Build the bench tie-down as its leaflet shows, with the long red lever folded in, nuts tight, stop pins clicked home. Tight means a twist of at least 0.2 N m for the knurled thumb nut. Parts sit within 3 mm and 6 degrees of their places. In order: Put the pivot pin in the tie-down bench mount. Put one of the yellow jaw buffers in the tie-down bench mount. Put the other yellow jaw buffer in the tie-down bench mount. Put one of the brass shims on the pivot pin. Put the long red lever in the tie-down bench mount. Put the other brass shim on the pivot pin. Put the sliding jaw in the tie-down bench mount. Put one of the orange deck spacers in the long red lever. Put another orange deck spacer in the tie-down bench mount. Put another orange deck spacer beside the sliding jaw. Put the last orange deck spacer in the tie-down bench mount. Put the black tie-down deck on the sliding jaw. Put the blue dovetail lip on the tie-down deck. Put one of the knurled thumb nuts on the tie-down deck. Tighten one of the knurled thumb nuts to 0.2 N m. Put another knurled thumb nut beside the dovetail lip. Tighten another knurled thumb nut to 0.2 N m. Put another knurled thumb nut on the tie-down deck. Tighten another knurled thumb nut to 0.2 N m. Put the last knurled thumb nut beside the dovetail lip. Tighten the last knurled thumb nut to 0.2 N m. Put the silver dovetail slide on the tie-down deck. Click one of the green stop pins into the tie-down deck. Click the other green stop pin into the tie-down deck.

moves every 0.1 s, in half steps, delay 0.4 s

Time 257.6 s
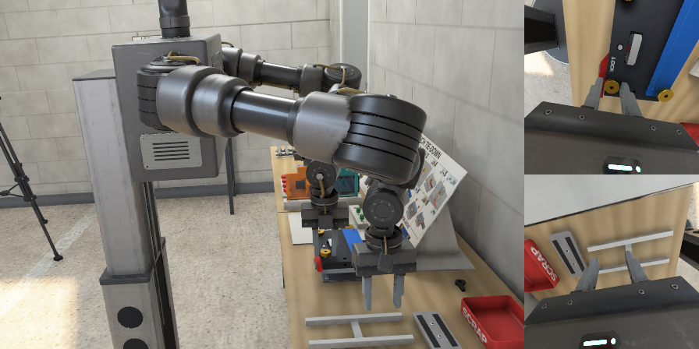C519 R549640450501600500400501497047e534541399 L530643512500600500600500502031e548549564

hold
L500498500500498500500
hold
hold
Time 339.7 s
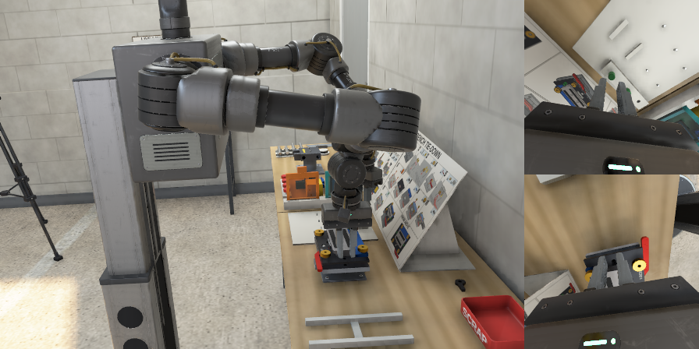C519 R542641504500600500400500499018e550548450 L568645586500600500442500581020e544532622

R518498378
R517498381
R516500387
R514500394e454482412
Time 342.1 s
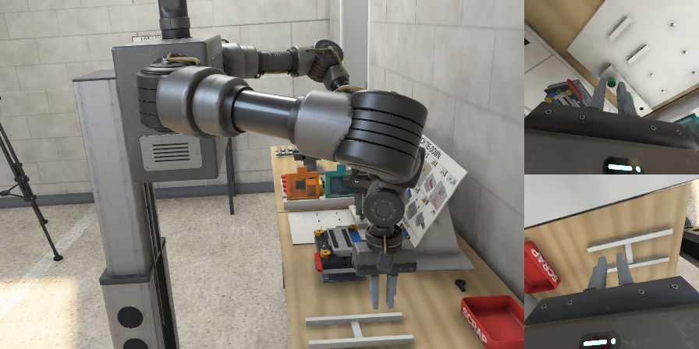C519 R549639450500600500400500499018e534540399 L568652586501600500442500581020e544537620

hold
hold
hold
hold
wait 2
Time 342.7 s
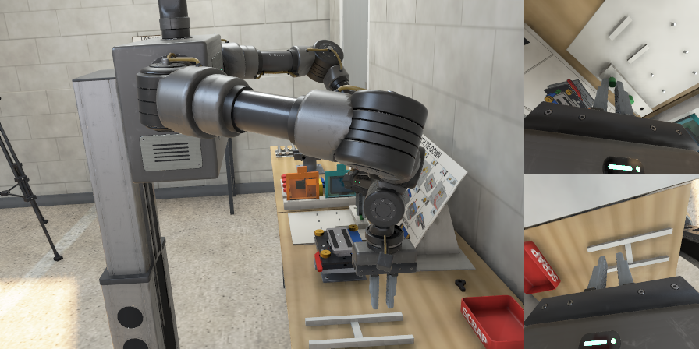C519 R549639450500600500400500499018e534540399 L568652586501600500442500581012e544537620

L500488500
L500476500
L497464497
L491458488500494500500
L469456458500470502500
L447456426500446502500e507500486
L434456403500432500500
L431458399500428500500
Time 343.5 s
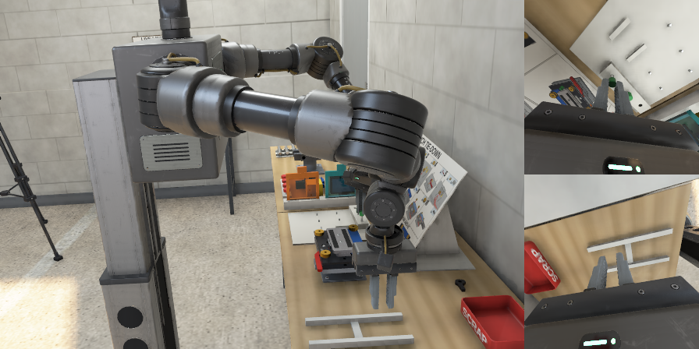C519 R549639450500600500400500499018e534540399 L568648585501600500442500581012e544534621

L430458397498428500500
L431460399499428502500
L435470407500432502500
L444484421500442502500
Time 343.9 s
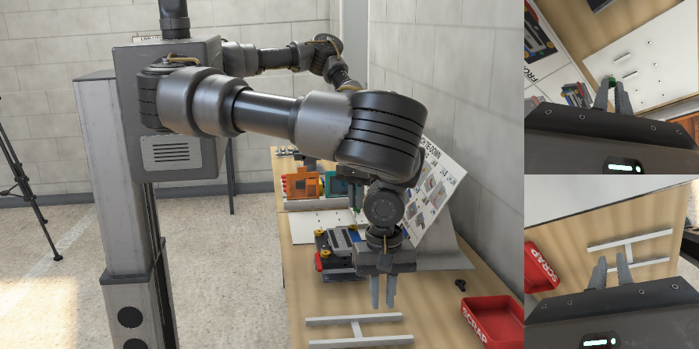C519 R549639450500600500400500499018e534540399 L559639573501600500420500560012e545532619

L464508451500464500500
L485526481
L498528499
L500518502
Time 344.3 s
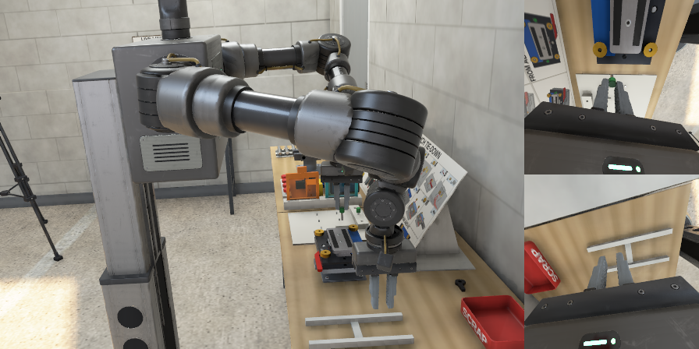C519 R549639450500600500400500499018e534540399 L546631553500600500401500515012e549532605

L500508500
hold
hold
hold
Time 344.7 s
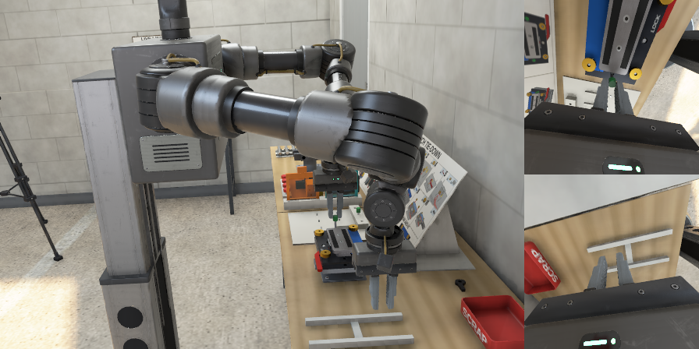C519 R549639450500600500400500499018e534540399 L541635546500600500400500499012e550536599

L500500502
hold
hold
L500502500
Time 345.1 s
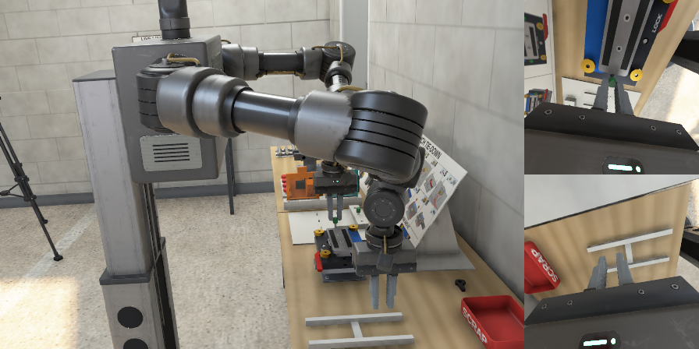C519 R549639450500600500400500499018e534540399 L541636546500600500400500499012e550537599

L500504500501500504500
L500506500
L500508500
L500510500
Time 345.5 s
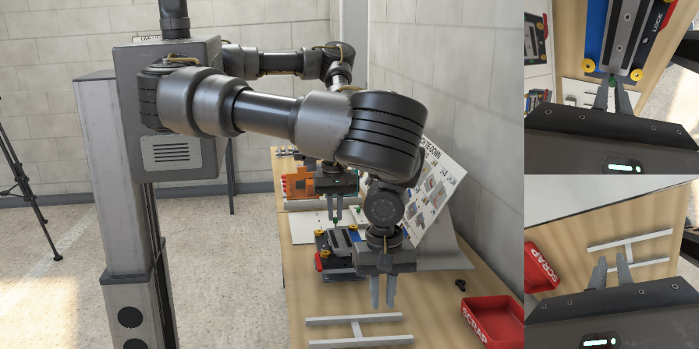C519 R549639450500600500400500499018e534540399 L541636547500600500400500499012e550537599

L500510500
L498510500
L500500500
hold
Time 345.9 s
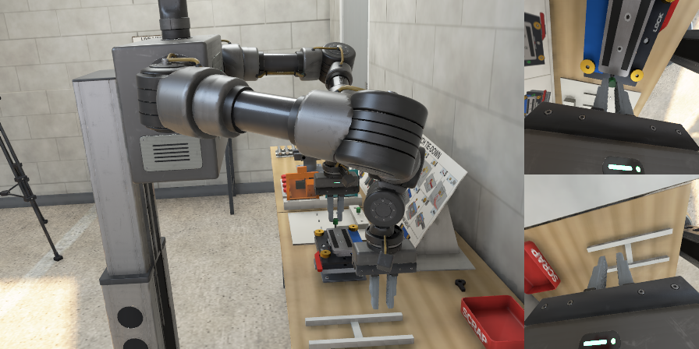C519 R549639450500600500400500499018e534540399 L541637547498600500400498499012e550538598

hold
hold
hold
hold
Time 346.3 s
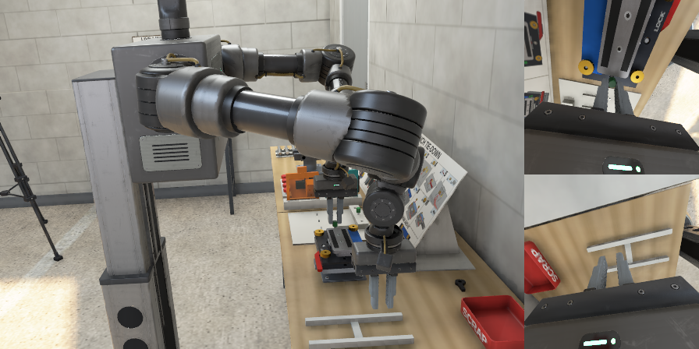C519 R549639450500600500400500500018e534540399 L541638547498600501400498499012e550539598

hold
L500504500
L500508500
L500512500
